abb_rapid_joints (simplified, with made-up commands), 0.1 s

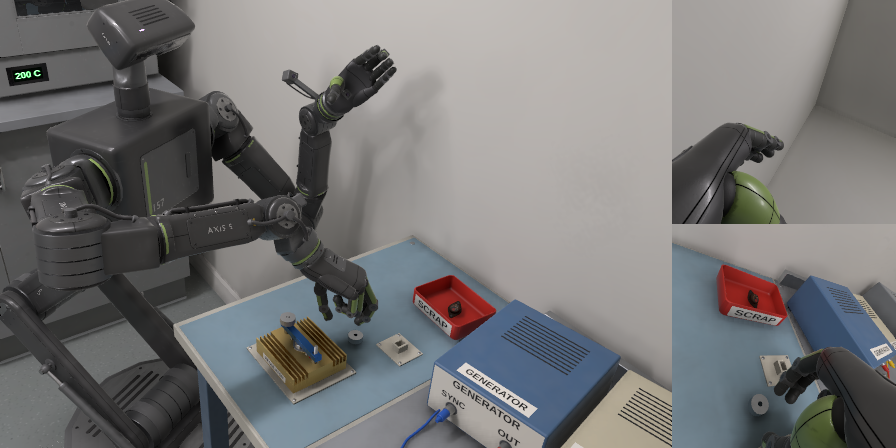R joints 111 40 -107 106 72 -55 54, 536 -101 65, 5 2 -100, 93 36 6, 37, tips 15 21 124, 23 73 125, 6 72 125, -10 40 66, -22 39 59. L joints 35 15 1 138 32 -36 69, 419 144 393, 45 -83 33, -49 -53 -69, 96, tips 15 12 123, 21 -106 124, 4 -106 125, -13 -107 122, -28 -104 102. Torso joints 295. Base. Camera 861 -874 756, -35 78 -52, 90 44 5
T_ROB_R: MoveAbsJ [110.6,39.7,-107.0,105.9,72.2,-54.6,54.3], v10, fine, tool0;
T_ROB_R: g_MoveTo 36.7;
T_ROB_R: Set_thumb [14.8,20.8,124.4];
T_ROB_R: Set_index [23.3,72.8,125.1];
T_ROB_R: Set_middle [6.2,72.2,125.0];
T_ROB_R: Set_ring [-9.8,40.0,65.9];
T_ROB_R: Set_little [-21.6,39.4,59.3];
T_ROB_L: MoveAbsJ [35.3,14.6,1.5,137.9,31.9,-36.3,69.5], v10, fine, tool0;
T_ROB_L: g_MoveTo 96.0;
T_ROB_L: Set_thumb [15.1,12.0,123.1];
T_ROB_L: Set_index [21.1,-105.7,124.2];
T_ROB_L: Set_middle [4.0,-106.2,125.3];
T_ROB_L: Set_ring [-12.5,-106.9,121.5];
T_ROB_L: Set_little [-28.1,-104.4,102.2];
Set_torso [294.8];
Set_base [0.0,0.0,0.0];

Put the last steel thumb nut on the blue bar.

T_ROB_R: MoveAbsJ [107.6,36.8,-106.6,96.2,85.8,-48.8,29.6], v400, fine, tool0;
T_ROB_R: g_MoveTo 36.8;
T_ROB_R: Set_thumb [14.7,20.5,124.4];
T_ROB_R: Set_index [23.2,72.8,125.2];
T_ROB_R: Set_middle [6.2,72.1,125.1];
T_ROB_R: Set_ring [-9.8,40.0,65.5];
T_ROB_R: Set_little [-21.4,39.5,59.4];
T_ROB_L: MoveAbsJ [35.3,14.6,1.5,138.1,31.9,-36.3,69.5], v10, fine, tool0;
T_ROB_L: Set_thumb [15.0,12.0,123.1];
T_ROB_L: Set_index [21.1,-105.6,124.2];
T_ROB_L: Set_ring [-12.6,-106.9,121.5];
